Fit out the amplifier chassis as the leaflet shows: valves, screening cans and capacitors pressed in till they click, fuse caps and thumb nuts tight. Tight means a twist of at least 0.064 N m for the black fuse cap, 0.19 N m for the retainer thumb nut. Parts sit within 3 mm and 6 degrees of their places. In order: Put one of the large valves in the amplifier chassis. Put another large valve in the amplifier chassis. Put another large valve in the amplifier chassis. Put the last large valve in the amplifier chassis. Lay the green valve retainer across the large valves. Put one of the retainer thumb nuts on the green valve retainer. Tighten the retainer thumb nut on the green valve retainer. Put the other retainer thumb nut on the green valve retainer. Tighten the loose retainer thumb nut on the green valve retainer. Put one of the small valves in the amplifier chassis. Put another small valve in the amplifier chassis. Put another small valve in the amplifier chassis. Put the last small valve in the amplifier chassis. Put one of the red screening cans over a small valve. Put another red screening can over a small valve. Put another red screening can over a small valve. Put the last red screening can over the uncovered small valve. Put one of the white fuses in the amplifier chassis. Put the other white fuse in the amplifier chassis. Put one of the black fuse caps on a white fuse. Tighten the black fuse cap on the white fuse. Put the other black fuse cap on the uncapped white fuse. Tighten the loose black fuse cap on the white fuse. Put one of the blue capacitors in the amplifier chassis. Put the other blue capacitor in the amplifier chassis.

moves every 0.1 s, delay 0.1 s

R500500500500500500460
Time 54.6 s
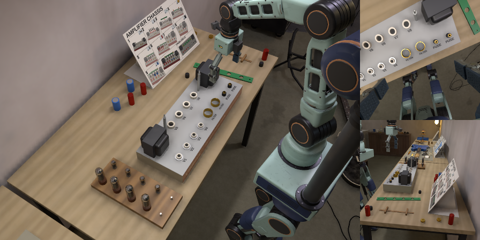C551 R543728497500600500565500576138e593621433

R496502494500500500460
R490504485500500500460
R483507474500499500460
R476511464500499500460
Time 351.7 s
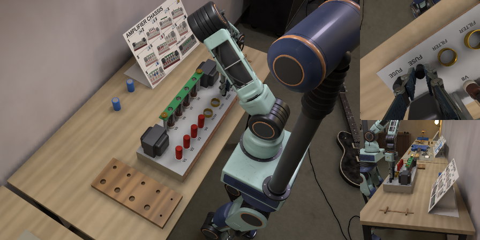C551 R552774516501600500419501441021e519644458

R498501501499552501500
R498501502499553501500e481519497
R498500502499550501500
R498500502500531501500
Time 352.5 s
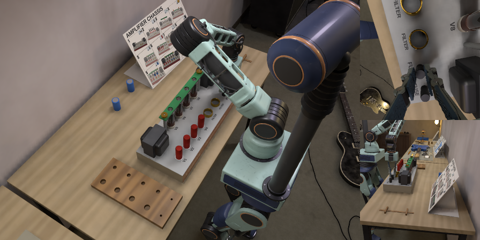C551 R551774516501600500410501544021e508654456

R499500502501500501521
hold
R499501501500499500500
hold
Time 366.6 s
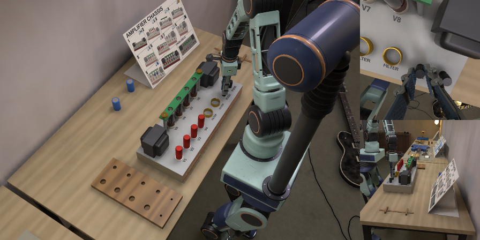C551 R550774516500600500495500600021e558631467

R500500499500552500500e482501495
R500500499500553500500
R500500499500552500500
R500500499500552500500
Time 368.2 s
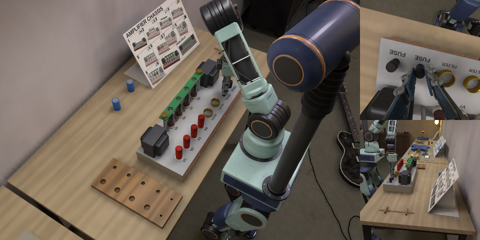C551 R552774516500600501487501401021e528639460

R499500500499552501500
R499501501499552500500
R499501501498552500500
R499501501499552501500e480518498
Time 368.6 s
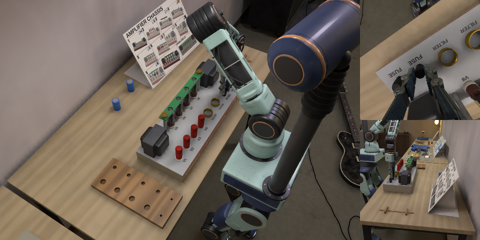C551 R552774516501600501420501440021e518645458

R500500501499541501500
R500500501500520501500
hold
R500501500500501500500
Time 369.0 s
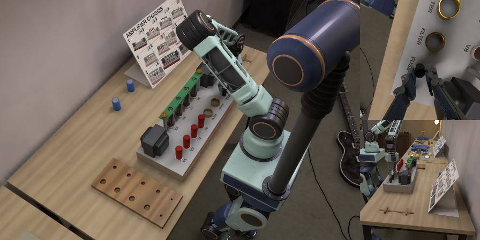C551 R552774516500600500400500491021e512650458

hold
hold
R500501500499514500500
R500501500499528500500
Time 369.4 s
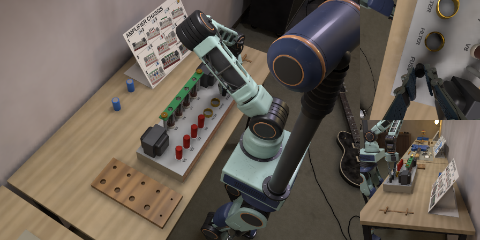C551 R552774516500600500400500493021e512650458

R500501501500533500500
R500501500500532500500
R500500500499520500500
R499500500499507500500
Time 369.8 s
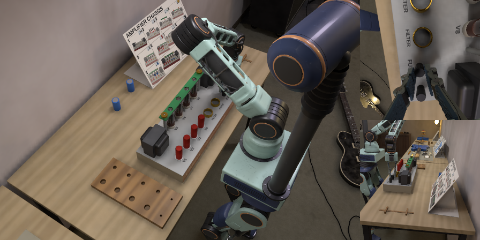C551 R552774517500600501407500536021e509654457

hold
hold
R499500500500500501521
hold
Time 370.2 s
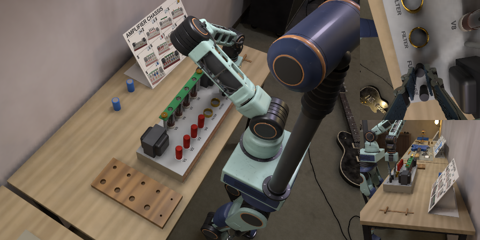C551 R552774516501600500409501542021e508655457

hold
hold
hold
hold
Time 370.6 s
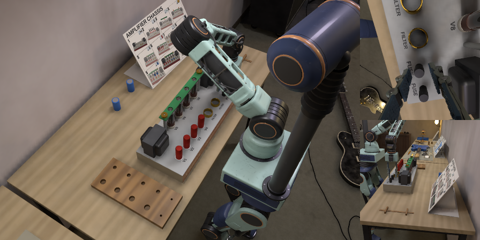C551 R551774516500600500409500542042e508655457

R501500500501489500500
R500500500501469500500
R500500500501456499500e511489501
R500500500501452499500
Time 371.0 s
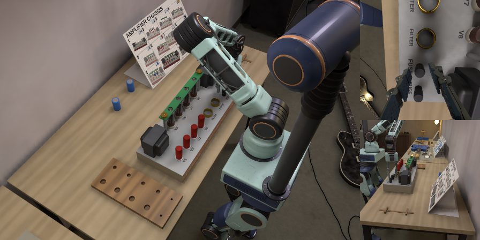C551 R552774516500600500402500521042e511652458

R499500499500451500500
R500500500500451500500
R500500500501451500500
R500500500501451500500
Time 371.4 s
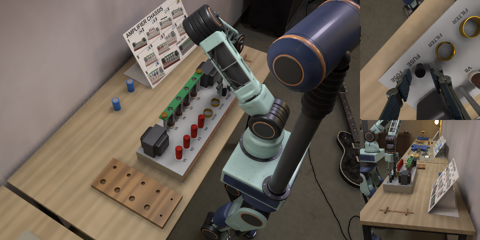C551 R551775517500600500419500441042e517647459

R500499500501462500500
R500499500500482500500
R500500500500496500500
hold
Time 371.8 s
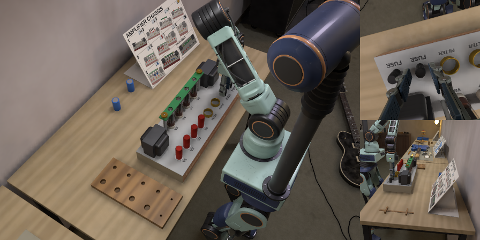C551 R551774516500600500452500412042e523642460

hold
R500500499500500500468
hold
hold
hold
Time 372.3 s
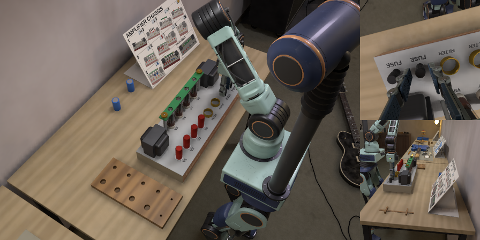C551 R551774516500600500452500412036e523642460

hold
R500500501
hold
hold
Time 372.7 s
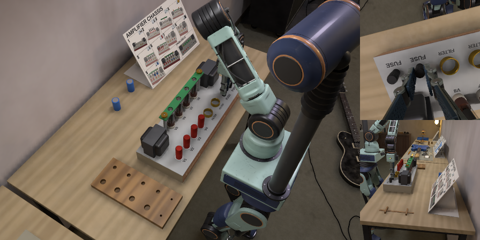C551 R551774516500600500452500412021e523642460

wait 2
R500500501500514500500
R500500501500528500500e486509497
R500500501500534500500
R500500501500533500500
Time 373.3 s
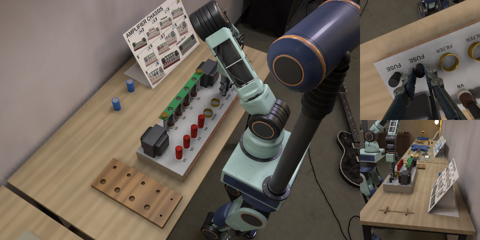C551 R551774516500600500436500423021e521644459

R501500500500521500500
hold
hold
R500500500499500500528
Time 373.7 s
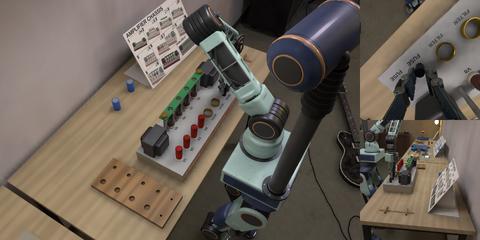C551 R551774517500600501416500446021e517646459

hold
R500500500500500500500
hold
hold
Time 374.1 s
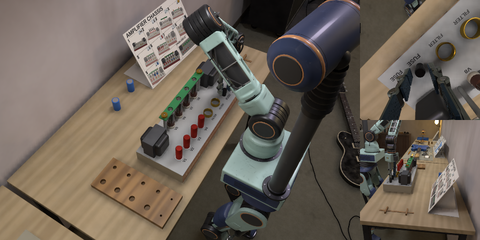C551 R551774517500600500416500446045e517646459

hold
R500498499
R500489499
R497477498500499500500
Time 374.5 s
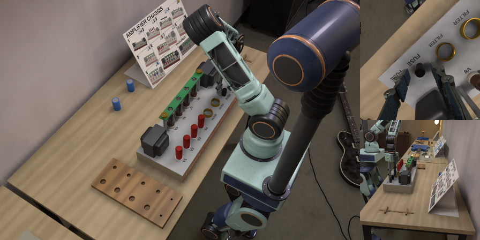C551 R551773516500600500416500446049e517646459

R487467495500495500500
R476463490500490500500
R466464487500485500500
R460468486499483500500e502487462
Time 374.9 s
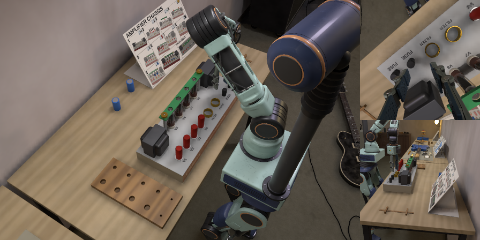C551 R546761514500600501420500440049e519639447

R457469486499482500500
R456471486499481500500
R456477488499481500500
R455486490500481500500
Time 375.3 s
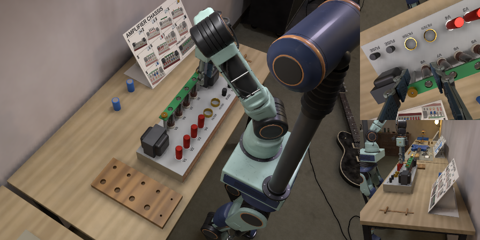C551 R525745508500600501442501419049e522633431

R454495491500481500500
R455502492499481500500
R455505493499481500500
R455506494500482501500
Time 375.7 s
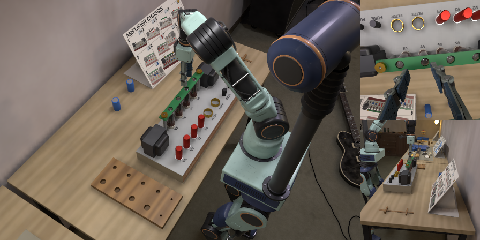C551 R505744504501600500468500405049e520634426

R455508495500482501500
R455511497500481501500
R455516499500481501500
R455519500501482501500
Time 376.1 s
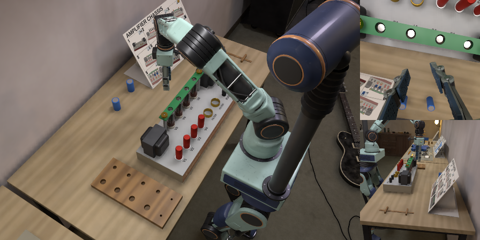C551 R485749502501600500496500400049e513639427

R455520501501482501500
R454520502500481501500
R455520503500481501500e480526511
R455520504501481502500e480528511
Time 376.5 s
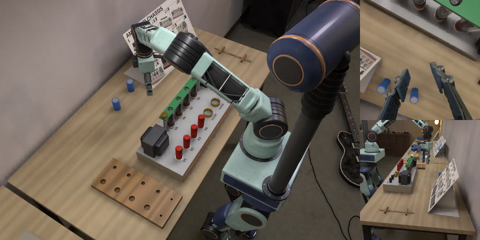C551 R465758503501600500525499403049e504649432

R454520506501482502500
R454520507501482501500
R454521509500481501500
R455521509500482501500
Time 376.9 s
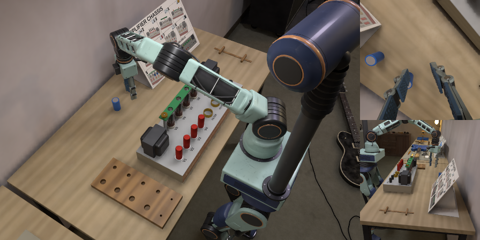C551 R447766504501600500548499412049e495663438

R460520510501484501500
R467518509501486501500
R477514507501490502500
R486511505500494502500
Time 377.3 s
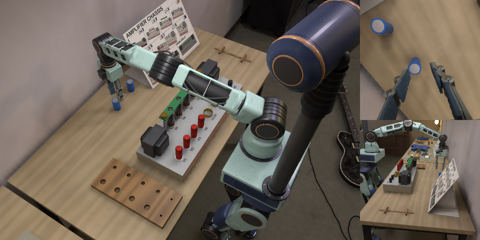C551 R428775508502600500569499428049e490681449

R493505503
R498502501
R499500500
hold
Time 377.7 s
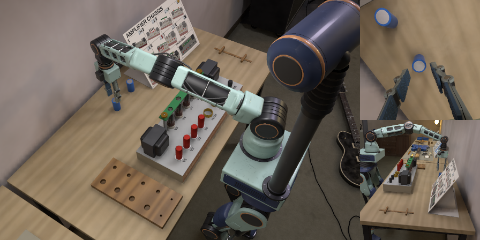C551 R426778509500600500572500430049e490686452

hold
R502508503500500500508
R503516504
R502522503
R501524501
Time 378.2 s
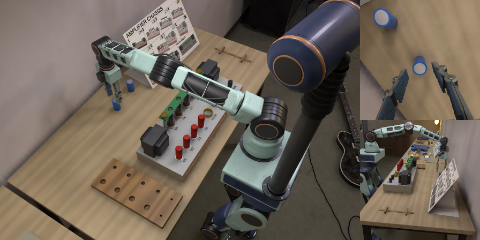C551 R426781510500600500572500430057e490688453

R500519501
R500513501
R500506500
hold
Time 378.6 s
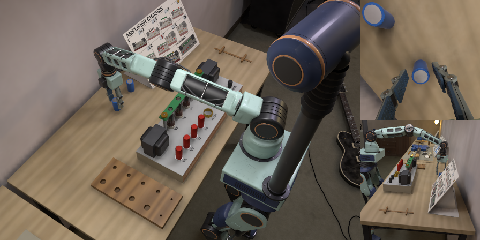C551 R426790510500600500572500430057e489693454

hold
hold
R500500500501500500469
hold
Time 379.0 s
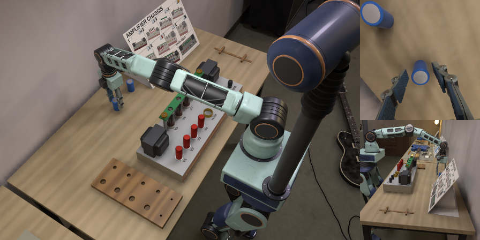C551 R426790510500600500572500430057e489693454

hold
R500500501
hold
hold
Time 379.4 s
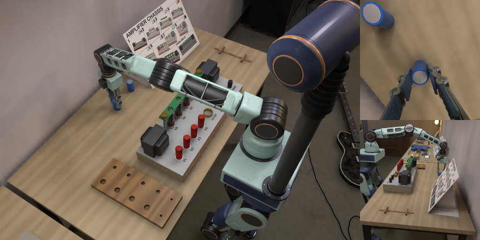C551 R426790510500600501572500430034e489692454

R502494499500499500500
R505483499
R514472497500497500500
R527467494499493500500
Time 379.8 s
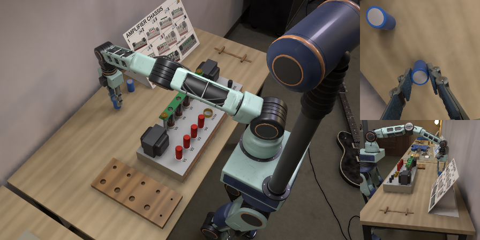C551 R428785510500600501573501431034e489689453

R537466491499491500500e510451478
R542468490500490499500e514452477
R544469489500489499500
R545469490500489499500
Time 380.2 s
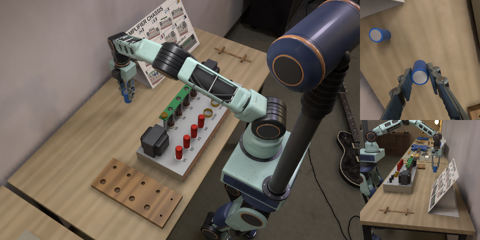C551 R444771506499600501582501443034e494667443

R545469491499489498500
R544469490499489498500
R544469490500489499500
R545468490500489499500
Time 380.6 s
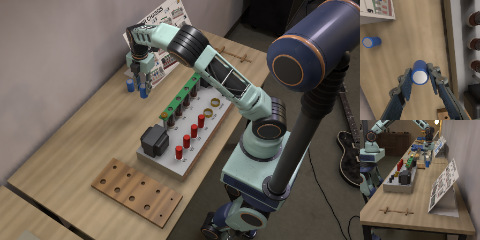C551 R464757502499600500590501457034e507648437

R545469491499489499500
R545469491499489499500
R547473491500488499500
R549479490500488498500
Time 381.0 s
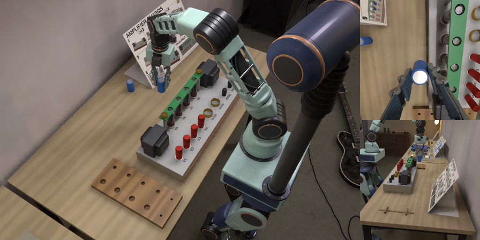C551 R481745498499600500596501471034e524632433

R551487489499488498500
R553495489499487499500
R552504490500487499500
R549514490500488499500
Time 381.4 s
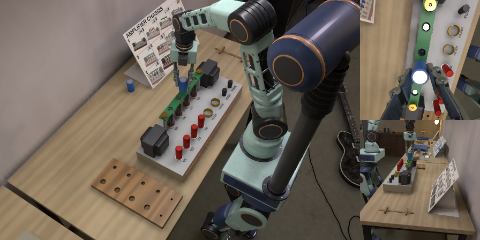C551 R506739493499600500600501493034e545622430

R543526492500489499500
R534537494500491499500
R526542495500494499500
R519538496501495500500
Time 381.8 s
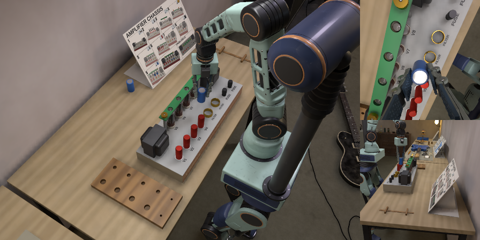C551 R524752489500600500600500508034e553620431

R515530497501496500500e480507510
R511521498
R505512499500499500500
hold
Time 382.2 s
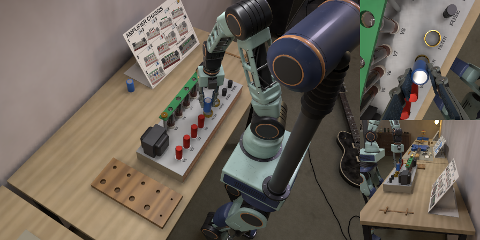C551 R530764488500600500599500513034e544623436

R500500500
hold
hold
R502504501
R504508502
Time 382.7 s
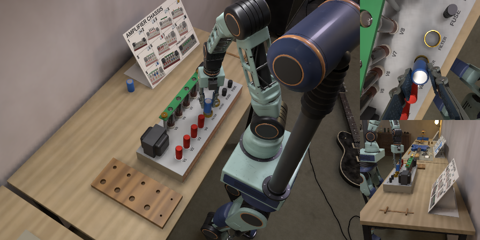C551 R530765488500600500599500513034e543624437

R503509502
R501508501
R500508500
R500508500
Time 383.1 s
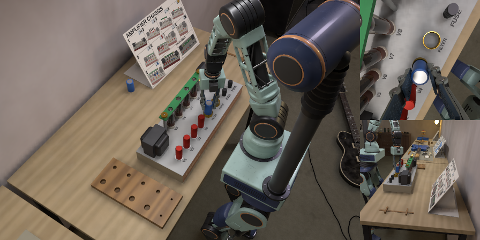C551 R531769488500600500599500513034e540625440

R500509500
R500510500
hold
R500505501
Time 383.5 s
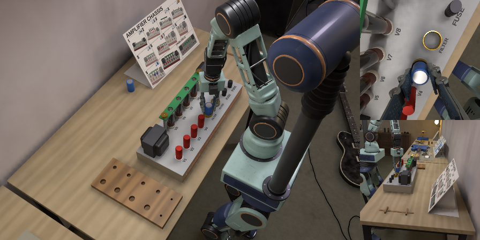C551 R531772488500600500599500513034e538627442

hold
hold
R500502501
R500499501
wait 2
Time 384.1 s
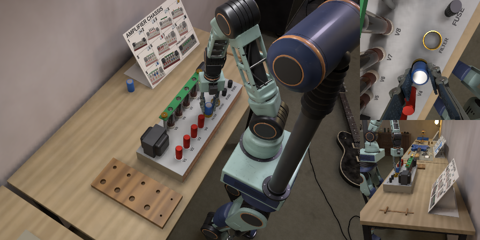C551 R531772488500600500599500513034e538627442

R500499501500500500515
hold
hold
hold
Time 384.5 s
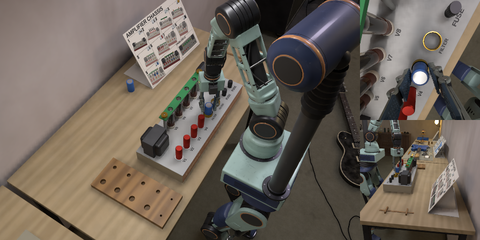C551 R531772489500600500599500513046e538627442

R500498499
R500488499
R499477500500499500500
R496464502500497500500
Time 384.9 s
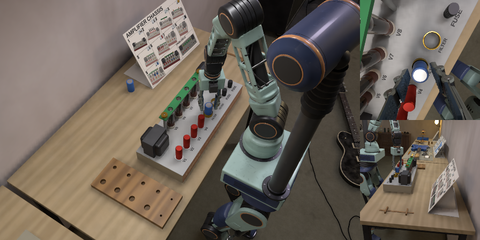C551 R531768489500600500599500514049e540626440

R491456505500493500500
R481457511500487500500
R472464517500480500500
R462477522500474500500
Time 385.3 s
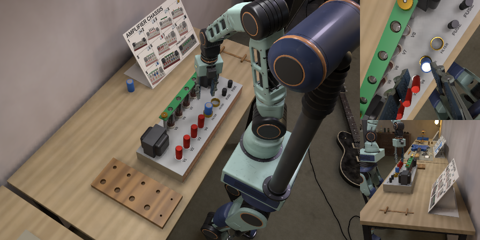C551 R525750492499600501596501528049e552620432

R455489526500469500500
R451497528501467500500
R453500527501468500500
R454503526501468501500
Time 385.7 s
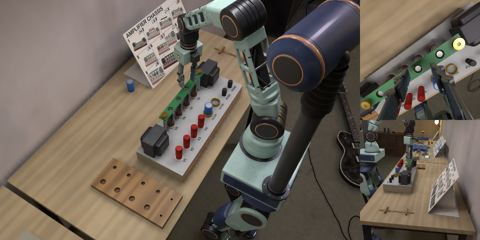C551 R508745502500600500577500564049e541624437

R453508527502468501500e468521521
R453512527502468501500e469524522
R454513526501469501500e472526525
R455513527501469501500e475527527
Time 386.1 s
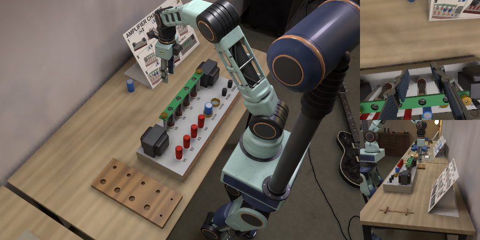C551 R485749515500600501532499595049e527634446

R455514527502469501500e478529526
R454514527502469502500e479533527
R454514527502469502500
R454514527502469501500
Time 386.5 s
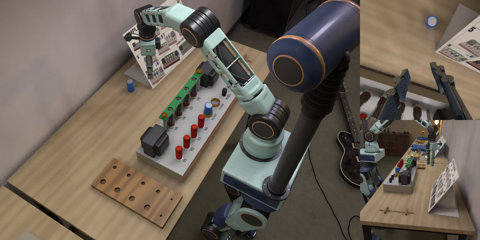C551 R465755527499600501485499599049e515648459

R455515526502469501500
R459517523502472501500
R463519522502475501500
R472525516501481501500
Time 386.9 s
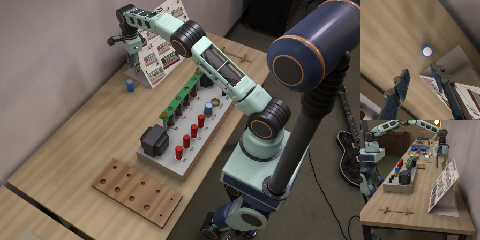C551 R446762537499600502444498583049e507669472

R485533509501490501500
R494531504501496501500
R497522502
R499512501
